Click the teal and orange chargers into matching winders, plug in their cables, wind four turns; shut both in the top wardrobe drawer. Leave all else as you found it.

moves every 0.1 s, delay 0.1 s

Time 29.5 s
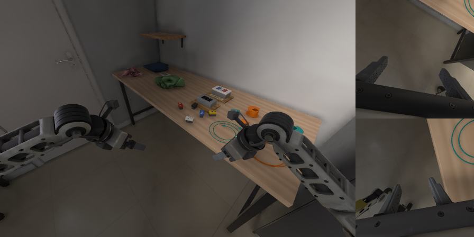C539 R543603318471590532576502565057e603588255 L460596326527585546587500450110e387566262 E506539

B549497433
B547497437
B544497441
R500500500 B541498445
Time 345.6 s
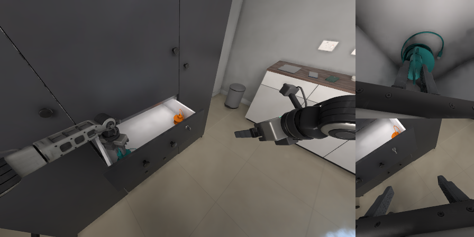C542 R564582319479579558594500534094e631530243 L430644337500600500599500483024e399574274 E506542

hold
L500499500
hold
L500499500
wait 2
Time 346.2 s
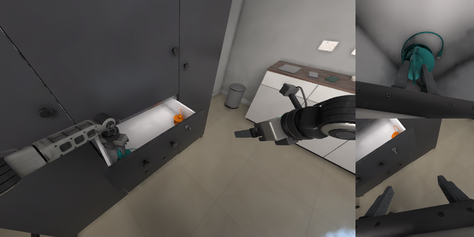C542 R564582319479579558594500534094e632530243 L430644337500600500599500483024e399574274 E506542

L499499499500496500500
L498499497500492500500
L497499495500487500500
L496499494500483500500
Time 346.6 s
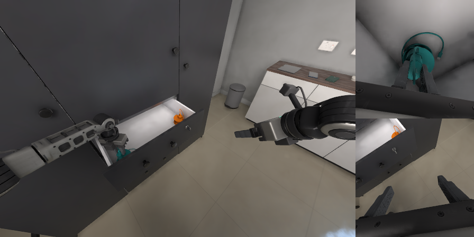C542 R564582319479579558594500534094e631530243 L430644336500600500600500492024e398574273 E506542

L495499494500481500500
L495499494500482500500
L496498494500482500500
L496498495500482500500
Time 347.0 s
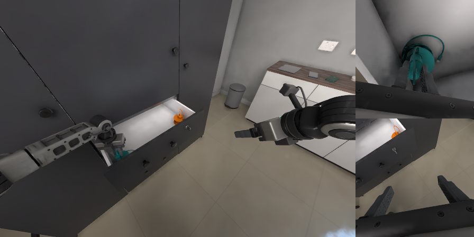C542 R564582319479579558594500534094e632530243 L428644333500600500598500519024e396574270 E506542

L497499496499482500500
L499500498499481500500
L501499499500481500500
L501499498500482501500
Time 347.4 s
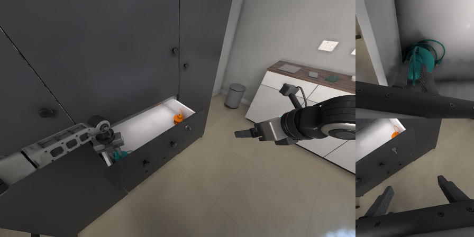C542 R564582319479579558594500534094e631530243 L427643332500600499589500546024e396574269 E506542

L500499498500482501500
L500500499500482500500
L501500499500482500500
L501500499501482500500e502506496
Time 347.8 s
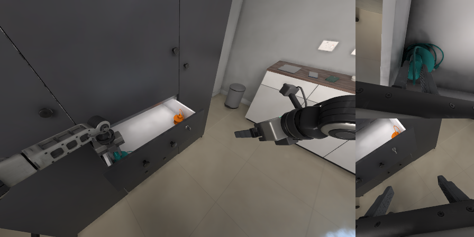C542 R564582319479579558594500534094e631530243 L427643331499600499573501568024e396575268 E506542

L501499499501482500500
L500500499500481500500
L501499499500481500500
L501500499500482500500
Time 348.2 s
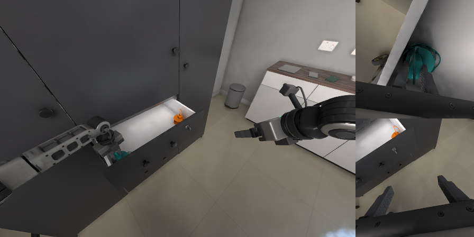C542 R564582319479579558594500534094e631530243 L427643331499600500551500586024e397577267 E506542

L501499499500482500500
L501499499500482500500
L501499500500482500500
L501500499500482500500
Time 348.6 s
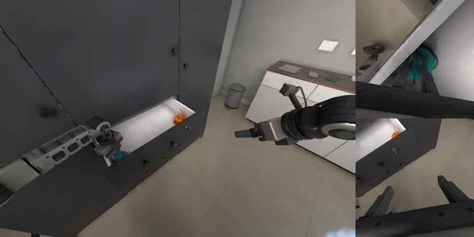C542 R564582319479579558594500534094e631530243 L428643331499600500526500597024e397579266 E506542

L501500499500482500500
L501499500500482500500
L501499500500481500500
L501500499500481500500
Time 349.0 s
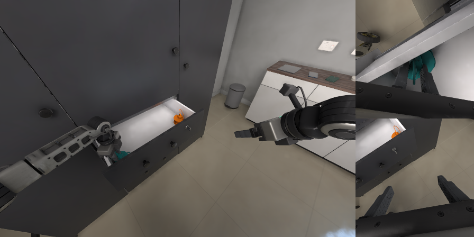C542 R564582319479579558594500534094e631530243 L428643331500600500498500600024e398580266 E506542

L502500499500482500500
L502499500500482500500
L501499500500482500500
L501499500500482500500
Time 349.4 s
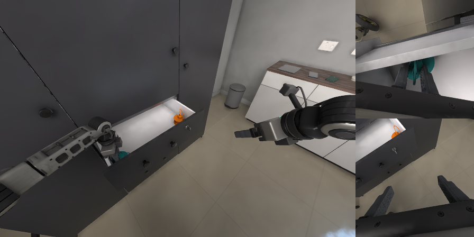C542 R564582319479579558594500534094e631530243 L429643330500600499470500595024e399582265 E506542

L501500500500482500500
L501500500500482500500
L501499500500482501500
L502499500500482501500
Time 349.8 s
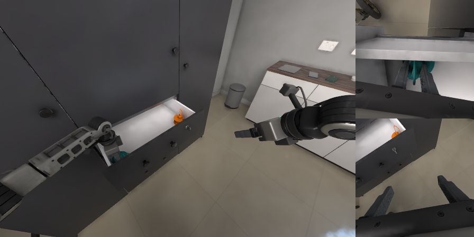C542 R564582319479579558594500534094e631530243 L429643330500600499445500584024e401583264 E506542

L502500500501486500500
L500500500500490500500
L500499500500495500500
L500499501
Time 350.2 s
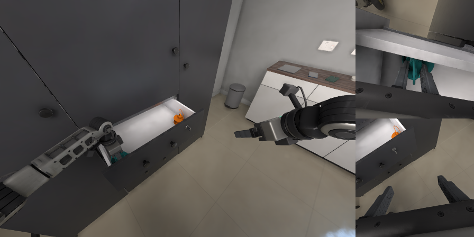C542 R564582319479579558594500534094e632530243 L430643330499600500431500572024e402585264 E506542

hold
hold
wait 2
L500500500500500500520
hold
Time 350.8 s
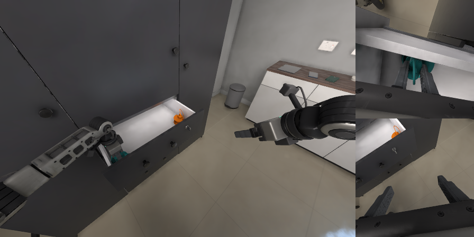C542 R564582319479579558594500534094e631530243 L430643330499600500430500572024e402585264 E506542

hold
hold
L500494500
L500483500
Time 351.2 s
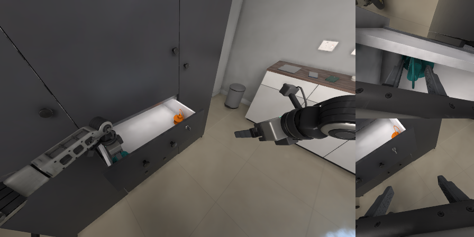C542 R564582319479579558594500534094e631530243 L430643331499600500430500572044e402585264 E506542

L500471500
L500460500
L500459500500500500540
L500468500500500500540
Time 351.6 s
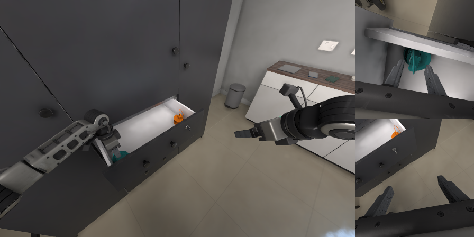C542 R564582319479579558594500534094e632530243 L430632331499600500430500572044e400582265 E506542

L500481500499512500526
L500492500499532500500
L500498500500547500500
L500500500500552499500
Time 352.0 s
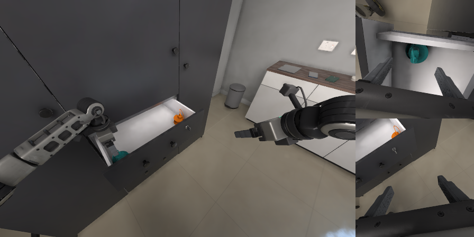C542 R564582319479579558594500534094e631530243 L430622330499600500448500585090e397578267 E506542

L500501500499552500500
L500500500500552500500
L500500500500552500500
L500500500500553500500
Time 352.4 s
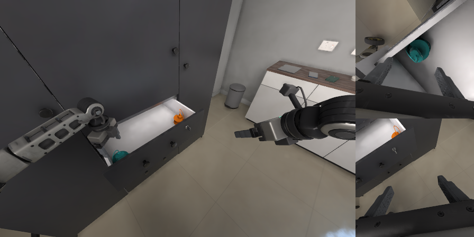C542 R564582319479579558594500534094e631529243 L430622331499600500523500597090e394573268 E506542

L500500500500553500500
L500500500499552500500
L500500500499552500500
L500500500500552499500
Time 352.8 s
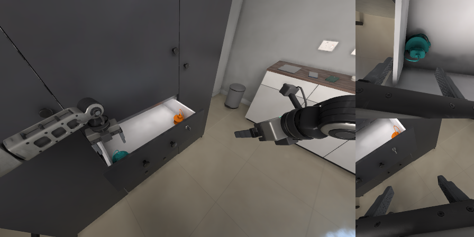C542 R564582319479579558594500534094e631530243 L430622330499600500585501553090e392569269 E506542

L500500500500552499460
L500500500500553500460
L500500500500553500468
L500500500499552500500
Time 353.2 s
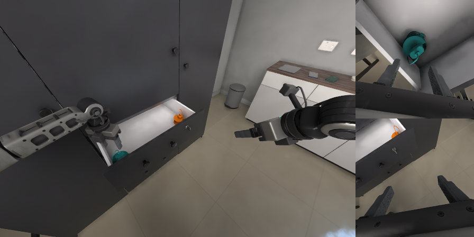C542 R564582319479579558594500534094e631530243 L430622330499600500597501477050e391566270 E506542

L501505500499540500500
L502515502500520500500
L502522502
L502523502
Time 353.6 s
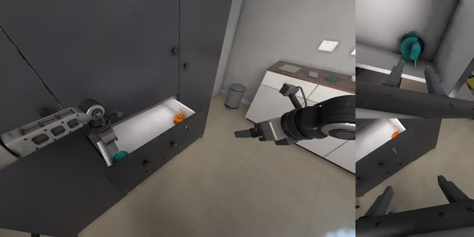C542 R564582319479579558594500534094e631530243 L430625331499600500570500429044e391566271 E506542

L502517501
L501508501
hold
L500500500
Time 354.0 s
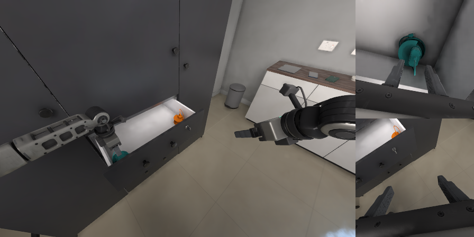C542 R564582319479579558594500534094e631530243 L431632331499600500570500428044e393568271 E506542

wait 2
L500507501
L501515502499501500500
L501520502
L501520502499501501500
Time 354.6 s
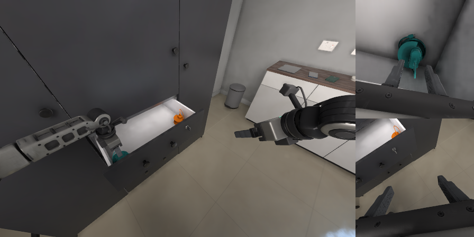C542 R564582319479579558594500534094e631530243 L431635332499600499570500428044e394570271 E506542

L501517501
L501513501500500500500
hold
L500502500
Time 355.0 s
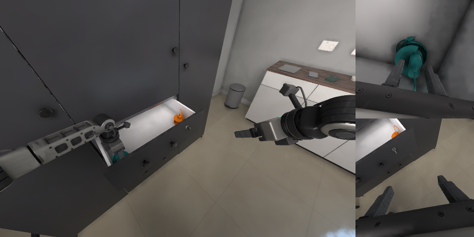C542 R564582319479579558594500534094e631530243 L431643332499600498569500428044e397573272 E506542

hold
L500500500500500500460
L499500500500500500460
L499500500500500500460
L500500500500500500490
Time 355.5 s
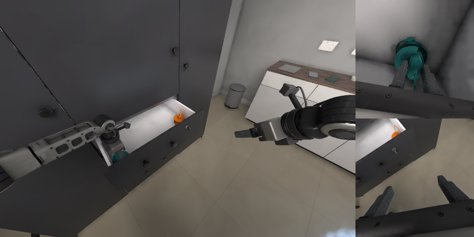C542 R564582319479579558594500534094e631530243 L431643333499600498569500428023e397573272 E506542

L500500500500500500490
L500500500500500500490
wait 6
L500501500
hold
hold
L499501500500496500500
L499501500500491500500
L499501499501487500500
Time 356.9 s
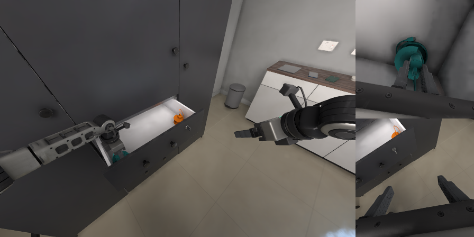C542 R564582319479579558594500534094e631530243 L431643333499600499572500430024e397573272 E506542

L499501499501484500500
L500501500501482500500
L501502501501481499500
L501502500500482499500
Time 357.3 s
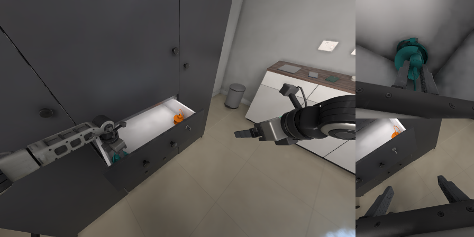C542 R564582319479579558594500534094e631530243 L431643333499600500586501450024e397573271 E506542

L500501500500482499500
L500501500500481499500
L501502501500481500500e504507498
L501502501500482500500
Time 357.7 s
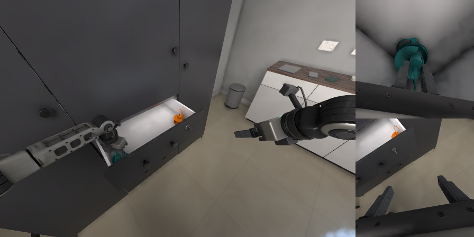C542 R564582319479579558594500534094e631530243 L430643333499600500597501475024e397574271 E506542

L501501500499482499500
L501501500499482499500
L500501500500481499500
L500501500500481500500
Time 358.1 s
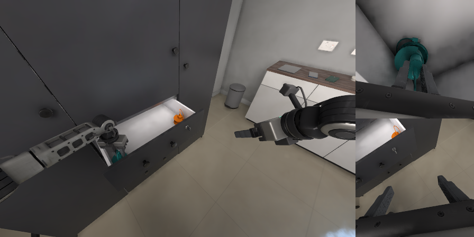C542 R564582319479579558594500534094e631530243 L431643333499600500600501502024e398576270 E506542

L500501501500482500500
L500501501500482499500
L500501501500482499500
L500501501500482499500
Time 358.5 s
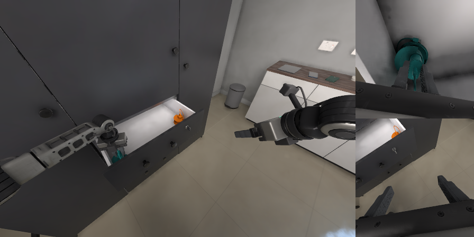C542 R564582319479579558594500534094e631530243 L430643334499600500596501529024e399577270 E506542

L500501501500482499500
L500501500500481499500
L500501500500481500500
L500501500500482500500
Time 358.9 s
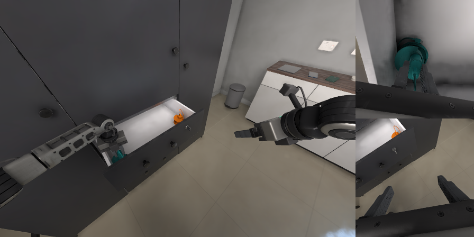C542 R564582319479579558594500534094e631530243 L430643334499600500584501554024e400578270 E506542

L500501500500482499500
L500501500501482499500
L500502500500482499500
L500502500500482499500
